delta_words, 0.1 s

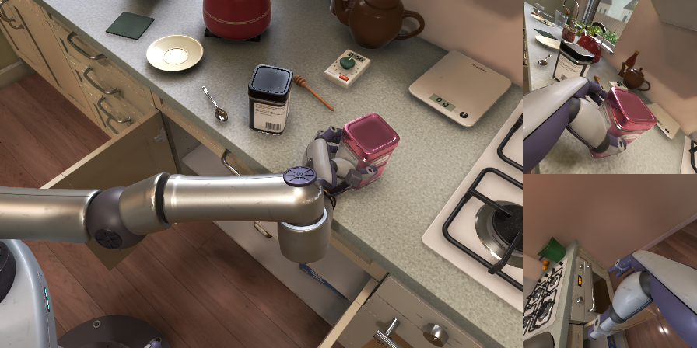R -89 484 18, 77 40 49, 39 31 -87, 106, tips 16 -12 136, 28 115 137, 5 116 138, -18 116 134. L 195 587 444, 79 42 44, 48 1 -88, 73, tips 17 -7 137, 27 -96 138, 5 -96 138, -16 -93 134. Camera 1571, 2 83 56, 100 -2 0

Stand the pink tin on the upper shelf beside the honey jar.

R right 0i500500500r500500500 L left 4 up 8 tipaway 0 close 15t502472497i499518499m500510499r500504500
